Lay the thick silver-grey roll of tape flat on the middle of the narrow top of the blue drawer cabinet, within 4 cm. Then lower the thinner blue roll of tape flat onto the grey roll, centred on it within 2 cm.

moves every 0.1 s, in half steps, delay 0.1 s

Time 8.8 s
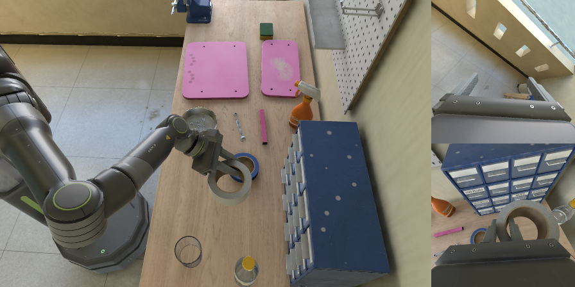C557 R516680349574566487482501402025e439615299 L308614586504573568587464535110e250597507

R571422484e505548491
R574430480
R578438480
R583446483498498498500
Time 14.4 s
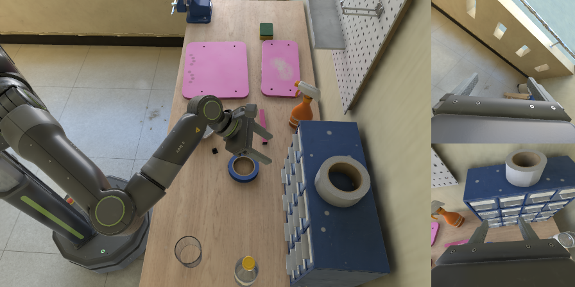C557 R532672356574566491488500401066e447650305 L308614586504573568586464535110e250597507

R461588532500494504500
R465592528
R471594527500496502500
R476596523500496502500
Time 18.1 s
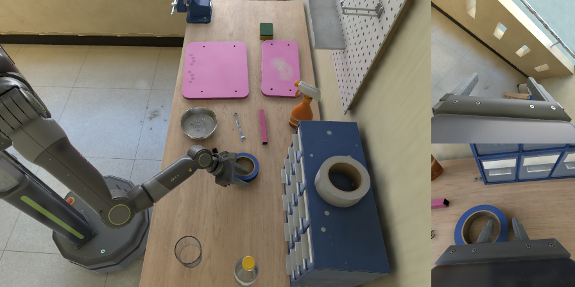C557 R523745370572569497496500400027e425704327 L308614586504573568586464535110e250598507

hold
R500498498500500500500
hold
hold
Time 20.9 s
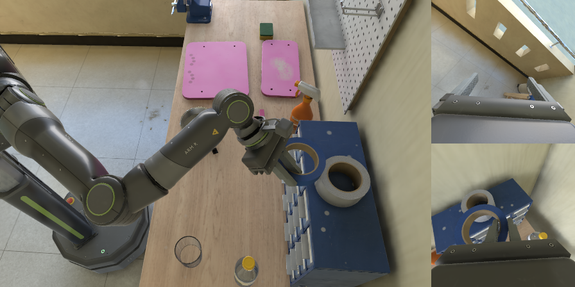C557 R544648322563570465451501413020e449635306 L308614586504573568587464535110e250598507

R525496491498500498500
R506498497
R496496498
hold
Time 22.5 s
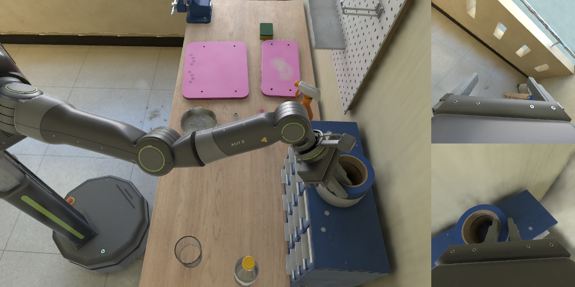C557 R571657320562570464450500413020e466641337 L309614586503573568587464535110e250598508

R498506496
R496502500
hold
hold
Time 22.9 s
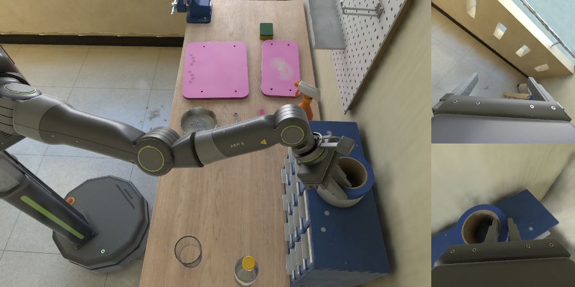C557 R571658320563569464450500413020e466642338 L308614586504573568586464535110e250598508

hold
R498502498500500500538
hold
hold
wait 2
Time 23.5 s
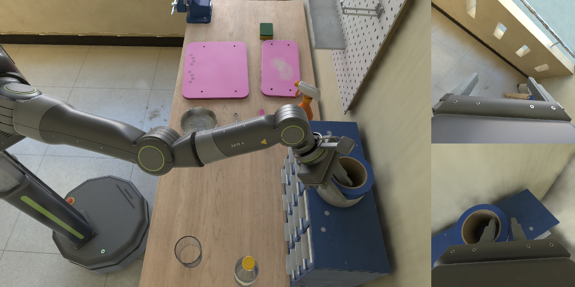C557 R571658320563569464450500413048e466642338 L309614586504573568587464535110e250598508

hold
hold
hold
R492490501
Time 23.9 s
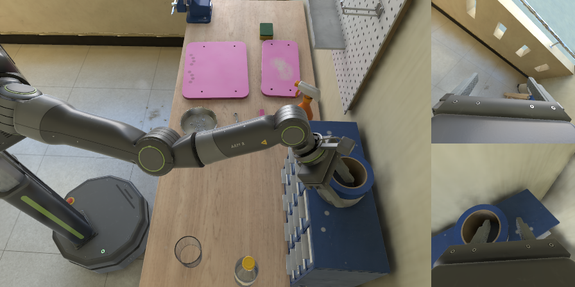C557 R571658319563569464450500413058e466642338 L308614586504573568586464535110e250598508

R487478505
R477462511500500500540
R463450516500500500540
R446446526502500500540
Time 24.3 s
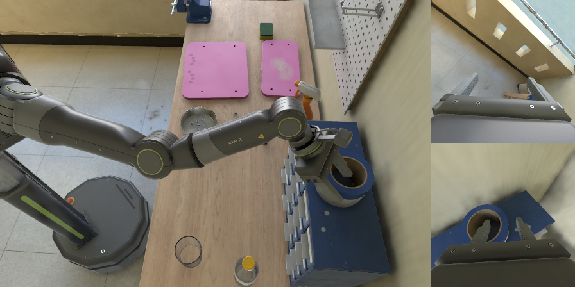C557 R567651322563569464450500413058e465642334 L309614586504573568587464535110e250598508

R431450534500500500540
R426460538500500500540
R430472538502500502540
R441482530500500502527
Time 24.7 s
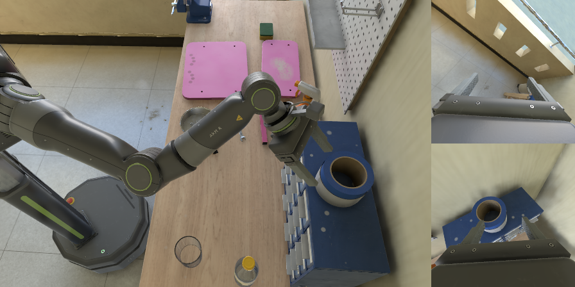C557 R552642330563569464451500413098e461643324 L308614586504573568586464535110e250598508

R458490523
R475496513
R488498503
hold
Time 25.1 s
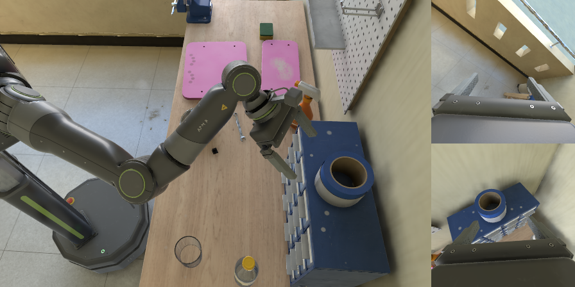C557 R546641334563569464451500413110e459643321 L308614586504573568586464535110e250598507

hold
hold
hold
hold
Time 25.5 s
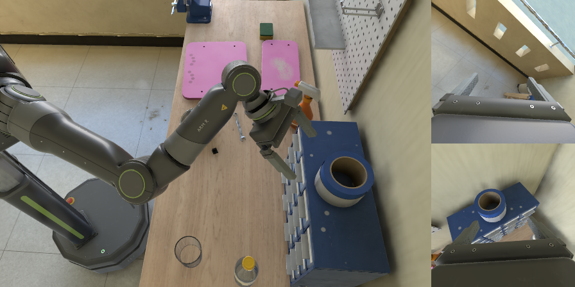C557 R546641334563569464451500413110e459643321 L308614586504573568587464535110e250598507

R496498498
hold
R496498498
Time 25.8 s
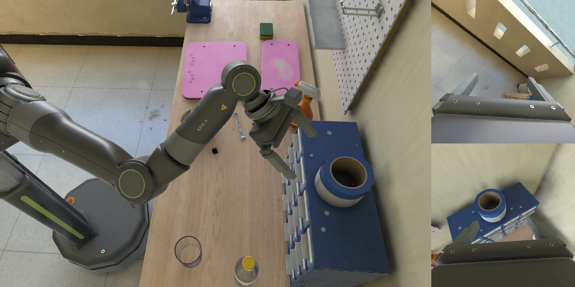C557 R546641334563569464451500413110e459643321 L308614586504573568587464535110e250598508

hold
hold
hold
hold
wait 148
done
